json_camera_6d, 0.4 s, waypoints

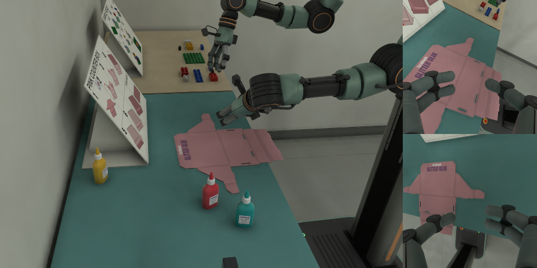R 52 -222 1295, -23 96 18, -29 -24 93, 43, tips 0 -30 133, 12 29 130, -12 29 130. L 101 -59 1072, -20 16 97, 88 -40 25, 44, tips 0 32 133, 12 -29 131, -12 -29 131. Base. Camera 1525, 3 -85 -53
{"right": {"position": [0.052, -0.222, 1.295], "rotation": [-0.930, -0.160, -0.330, -0.287, -0.243, 0.927], "gripper": 0.043, "thumb": [0.000, -0.030, 0.133], "index": [0.012, 0.029, 0.130], "middle": [-0.012, 0.029, 0.130]}, "left": {"position": [0.101, -0.059, 1.072], "rotation": [-0.427, -0.902, 0.061, 0.883, -0.401, 0.246], "gripper": 0.044, "thumb": [0.000, 0.032, 0.133], "index": [0.012, -0.029, 0.131], "middle": [-0.012, -0.029, 0.131]}, "base": [0.000, 0.000, 0.000]}

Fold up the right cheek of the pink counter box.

{"right": {"position": [0.039, -0.188, 1.287], "rotation": [-0.982, 0.063, -0.176, -0.187, -0.323, 0.928], "gripper": 0.036, "thumb": [0.000, -0.027, 0.130], "index": [0.012, 0.024, 0.128], "middle": [-0.012, 0.024, 0.128]}, "left": {"position": [0.093, -0.069, 1.092], "rotation": [-0.517, -0.827, 0.222, 0.845, -0.450, 0.290], "gripper": 0.038, "thumb": [0.000, 0.029, 0.132], "index": [0.012, -0.025, 0.130], "middle": [-0.012, -0.025, 0.130]}, "base": [0.000, 0.000, 0.000]}
